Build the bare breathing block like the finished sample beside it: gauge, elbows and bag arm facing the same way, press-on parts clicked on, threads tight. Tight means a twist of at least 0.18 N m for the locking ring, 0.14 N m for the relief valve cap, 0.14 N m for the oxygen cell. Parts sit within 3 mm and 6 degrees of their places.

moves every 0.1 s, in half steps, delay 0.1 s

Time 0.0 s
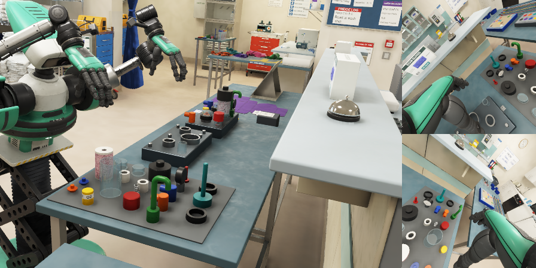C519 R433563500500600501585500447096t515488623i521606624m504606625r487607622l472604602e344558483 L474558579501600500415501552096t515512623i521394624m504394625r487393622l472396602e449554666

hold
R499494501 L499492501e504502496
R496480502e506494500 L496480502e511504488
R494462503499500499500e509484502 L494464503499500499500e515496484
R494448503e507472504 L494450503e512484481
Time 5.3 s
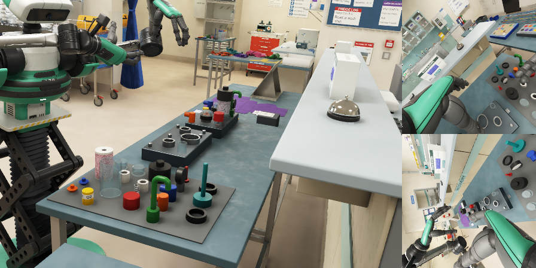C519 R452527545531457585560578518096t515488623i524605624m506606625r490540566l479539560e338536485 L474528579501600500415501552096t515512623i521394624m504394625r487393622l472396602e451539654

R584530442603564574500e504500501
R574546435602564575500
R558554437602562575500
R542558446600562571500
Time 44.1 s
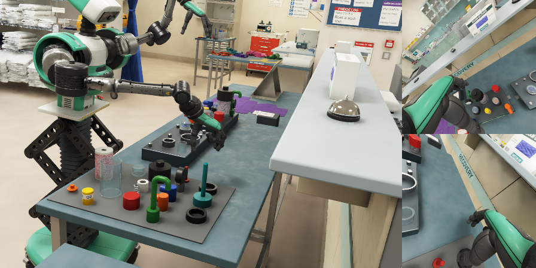C519 R515613538499600501592500540071t515504624i524590625m506590625r490540566l479539560e411559529 L497528688501600500402501521096t515512623i521394624m504394625r487393622l472396602e449537753

R517562420499508499500
R512568443499508499500
R507564466499506499500
R504548487499504499500
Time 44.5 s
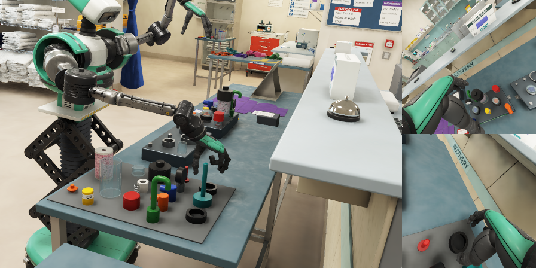C519 R517626525499600500594500535071t515504624i524590625m506590625r490540566l479539560e416565533 L497528688501600500402501521096t515512623i521394624m504394625r487393622l472396602e449537753

R501532496
R500516500
hold
hold
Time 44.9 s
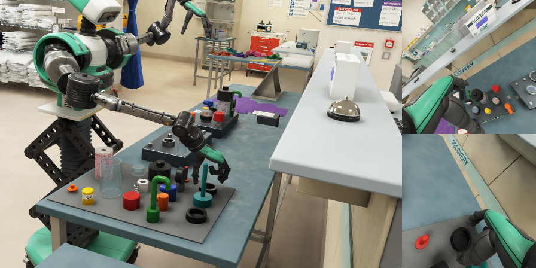C519 R517631524500600500594500535071t515504624i524590625m506590625r490540566l479539560e416567533 L497528688501600500402501521096t515512623i521394624m504394625r487393622l472396602e449537753

R500498500
hold
R500498500
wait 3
R500516500e506498503
R500530500t500504500i500497500m500497500e507506504
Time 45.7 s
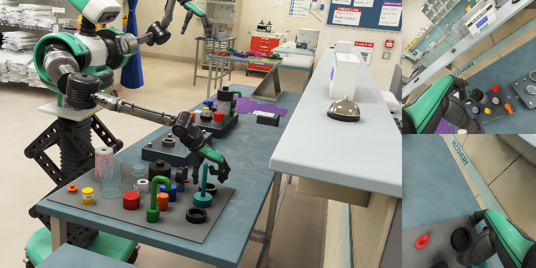C519 R517631524500600500594500535071t515504624i524590625m506590625r490540566l479539560e416567533 L496528688501600500402501521096t515512623i521394624m504394625r487393622l472396602e449537753

R500532500t500506500i500495500m500495500
R499526501m500495500
R499512501t500505500i500495500m500495500
Rt500505500i500495500m500495500
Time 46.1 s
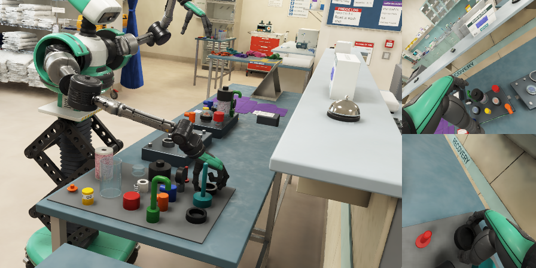C519 R517637524500600500594500534060t515510624i524585625m506584625r490540566l479539560e417569534 L497528688501600500402501521096t515512623i521394624m504394625r487393622l472396602e450538753

Rt500505500i500495500m500495500
R500500500t500504500i500495500m500495500
Rt500503500i499499500m500499500
Rt501511499i499496500m500496499r500500498l500501498
R500496500t501519498i499492499m500492498r500500497l500500497
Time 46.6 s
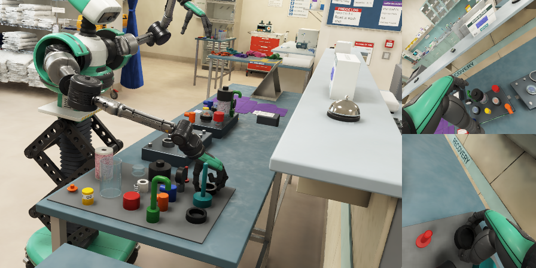C519 R517637524500600500594500535054t515512624i524581625m506581626r490540566l479539559e417569534 L497528688501600500402501521096t515512623i521394624m504394625r487393622l472396602e450538753

R500482500500494500500t502521497i499490499m500490498
R500464500500488500500t501521497i499488499m500489498r500500497l501500497
R499446504500478500500r500500497
R499434507500468500500l501501498
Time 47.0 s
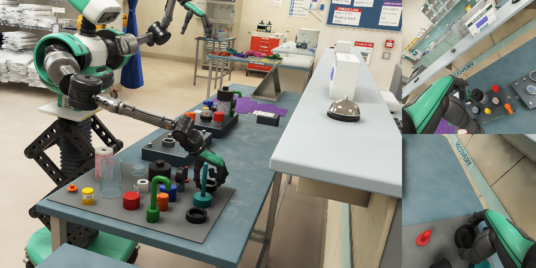C519 R517630525500600500591500542052t515513624i524580626m506580625r490540562l479539556e418567534 L497528688501600500402501521096t515512623i521394624m504394625r487393622l472396602e450538753

R496430513501462501500r500500497l500500498
R495430520501460501500
R494436530499460501500r500500497l500500498
R492440539499460501500
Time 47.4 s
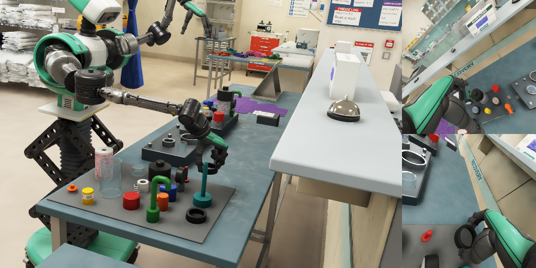C519 R516617529499600500575500566052t515513624i524580626m506580625r491540559l479539553e422563537 L497528688501600500402501521096t515512623i521394624m504394625r487393622l472396602e450538753

R489450550500460500500
R485460557501460501500r499501498l500501499e509480508
R484472564501460501500
R486484568500462500500
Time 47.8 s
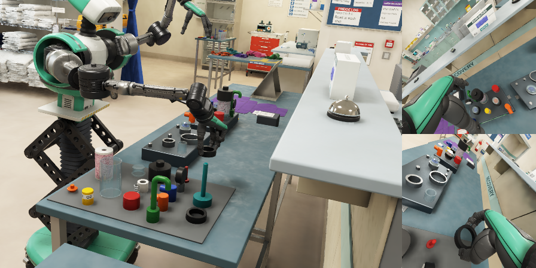C519 R514608540499600500553500585052t515513624i524580626m506580625r490541557l479540552e424559539 L496528688501600500402501521096t515512623i521394624m504394625r487393622l472396602e450538753

R484494570500462500500
R484498570500460500500r500502499l500501499
R484498570501460501500
R484500570501462501500
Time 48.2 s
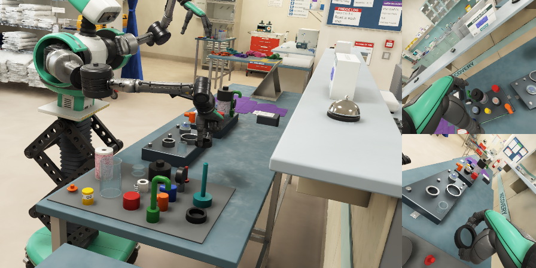C519 R511607557500600500524500597052t515513624i524580626m506580625r490542556l478542551e426560540 L497528688501600500402501521096t515512623i521394624m504394625r487393622l472396602e450538753

R483500571501462501500e516494515
R483500571500460500500e519496518
R484498570500460500500e521498522
R484500570500460500500
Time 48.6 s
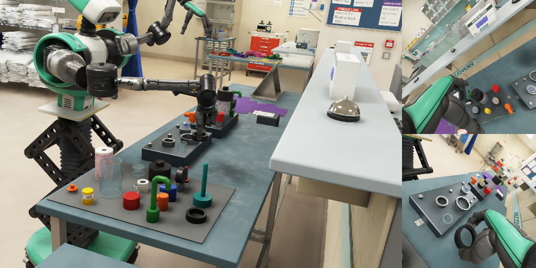C519 R508607570500600500499500600052t515513624i524580626m506580625r490543556l478542551e430560544 L496528688501600500402501521096t515512623i521394624m504394625r487393622l472396602e450538753

R486498571500462500500
R484498573501462501500
R484498570501460501500
R484500570500460500500
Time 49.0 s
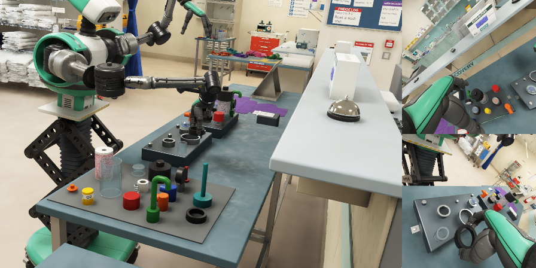C519 R505607584499600500471500596052t515513624i524580626m506580625r490543556l478542551e435560550 L497528688501600500402501521096t515512623i521394624m504394625r487393622l472396602e449538753

R484500570500460500500
R483498571500462500500e526494537
R484498570500462500500
R484498570501460501500
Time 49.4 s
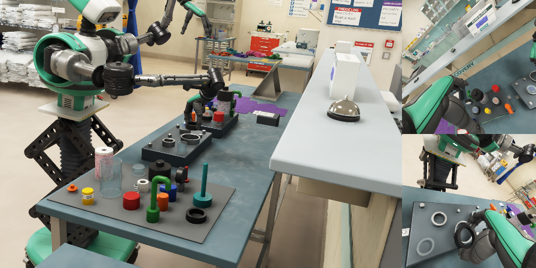C519 R502607599500600500445500584052t515513624i524580626m506580625r490543556l478542551e440560558 L497528688501600500402501521096t515512623i521394624m504394625r487393622l472396602e450538753

R484500570501460501500
R486500571500462500500
R484500570500462500500
R484500570500460500500
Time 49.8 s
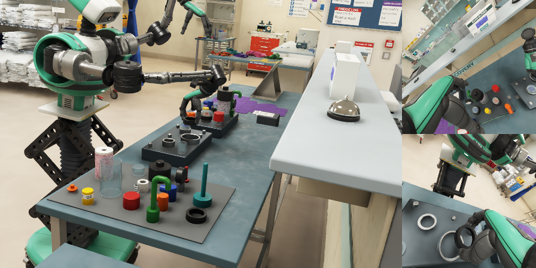C519 R499607614499600500424499565052t515513624i524580626m506580625r490543556l478542551e445560569 L497528688501600500402501521096t515512623i521394624m504394625r487393622l472396602e450538753

R484502570500460500500e518492563
R484502567500464500500
R487504559500468500500
R489508547500474500500
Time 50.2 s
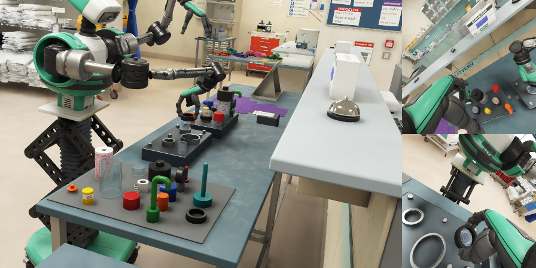C519 R496608628499600500410499543052t515513624i524580626m506580625r490543556l478542551e449559582 L497528688501600500402501521096t515512623i521394624m504394625r487393622l472396602e450538753

R493510529500482500500
R496512516500490500500
hold
R499504501500498500500
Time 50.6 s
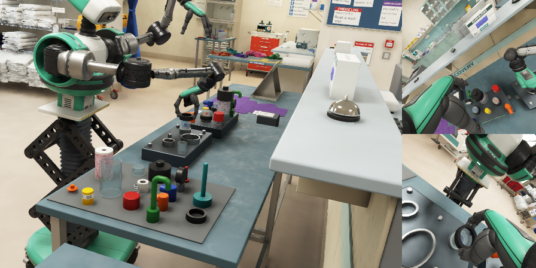C519 R495610632499600500406499534052t515513624i524580626m506580625r490543556l478542551e449560587 L497528688501600500402501521096t515512623i521394624m504394625r487393622l472396602e450538753

hold
hold
R500498500
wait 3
R499502499
R499506499497500503500
